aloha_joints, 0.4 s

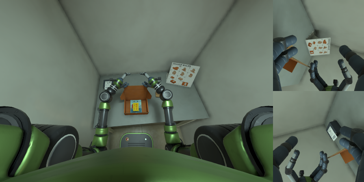R joints -3 -11 117 90 -36 100, 564 -55 1141, 68 57 -46, -35 -29 -89, 76, tips 0 -47 146, 12 46 146, -12 46 147. L joints -3 -13 119 88 -33 100, 560 72 1140, 72 -52 -46, 37 -27 89, 76, tips 0 47 145, 12 -46 146, -12 -46 147. Torso joints 755. Base. Head 0 60. Camera 100 0 1743, 50 0 -87, 0 -100 0
[-0.046, -0.228, 2.079, 1.544, -0.567, 1.746, 0.60, 0.000, 0.047, 0.145, 0.012, -0.046, 0.146, -0.012, -0.046, 0.147, -0.056, -0.190, 2.043, 1.567, -0.624, 1.743, 0.60, 0.000, -0.047, 0.146, 0.012, 0.046, 0.146, -0.012, 0.046, 0.147, 0.755, 0.000, 0.000, 0.000, -0.001, 1.047]

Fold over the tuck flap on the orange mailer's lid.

[-0.069, -0.343, 2.115, 1.671, -0.549, 1.591, 0.60, 0.000, 0.047, 0.145, 0.012, -0.046, 0.146, -0.012, -0.046, 0.147, -0.071, -0.305, 2.084, 1.672, -0.610, 1.608, 0.60, 0.000, -0.048, 0.146, 0.012, 0.046, 0.147, -0.012, 0.046, 0.147, 0.754, 0.000, 0.000, 0.000, -0.002, 1.047]
